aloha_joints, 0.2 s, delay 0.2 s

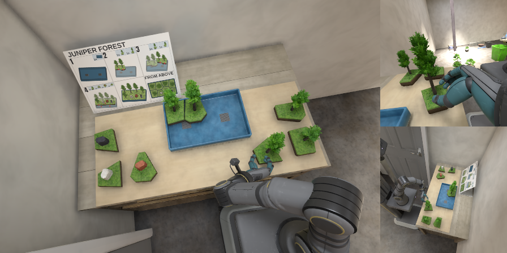R joints -12 20 40 136 117 -85 45, 347 62 124, 75 -29 -60, -36 -93 0, 28, tips 13 19 105, 18 60 106, 3 60 105. Torso joints 499. Base. Camera 181 282 961, 37 1 -93, -15 -99 -7
[-0.207, 0.347, 0.693, 2.373, 2.049, -1.483, 0.787, 0.35, 0.013, 0.019, 0.105, 0.018, 0.060, 0.106, 0.003, 0.060, 0.105, 0.499, 0.000, 0.000, 0.000]

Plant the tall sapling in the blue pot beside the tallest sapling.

[-0.160, 0.365, 0.632, 2.438, 2.001, -1.424, 0.850, 0.35, 0.013, 0.019, 0.105, 0.018, 0.059, 0.106, 0.003, 0.060, 0.105, 0.499, 0.000, 0.000, 0.000]
